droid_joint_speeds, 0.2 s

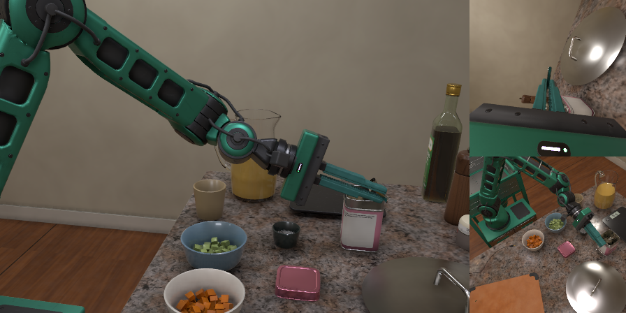R joints -51 22 -7 112 42 -15 111, 923 261 145, 96 1 -29, -29 -18 -94, 7. Camera 787 -543 491, -15 93 -34, 99 16 1

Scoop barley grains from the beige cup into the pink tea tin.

[-0.02, -0.07, 0.01, 0.02, 0.00, 0.02, -0.09, 1.00]
